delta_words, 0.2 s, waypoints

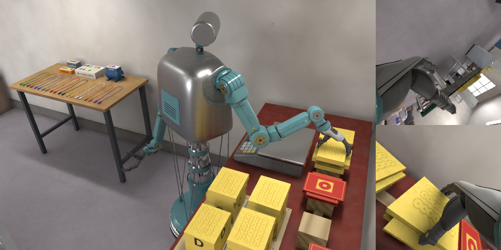R 650 986 1225, 2 100 -1, 88 -2 -47, 96, tips 16 -22 117, 21 112 120, 4 112 121. L -457 1194 1475, -78 -39 -49, 32 -92 23, 96, tips 15 12 123, 21 -106 124, 4 -106 125. Base. Camera 1933, -4 54 84, 100 7 0

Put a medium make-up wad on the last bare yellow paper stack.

R left 1 up 13 near 2 tipaway 0t498503501i500490504m500498500 L right 0 B500500500
